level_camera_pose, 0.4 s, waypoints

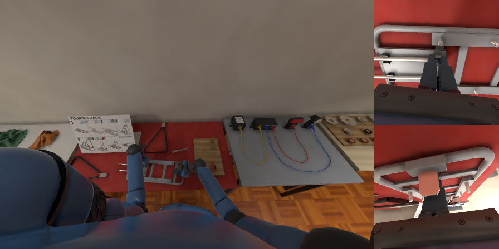R -83 878 281, -70 71 6, -9 0 -100, 0. L -299 866 322, 0 100 0, 97 0 -23, 9. Base. Camera 902, 0 78 62, 100 0 0
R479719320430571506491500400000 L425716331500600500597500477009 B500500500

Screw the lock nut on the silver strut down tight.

R479721320431572506491500400000 L425717331500600500567500426000
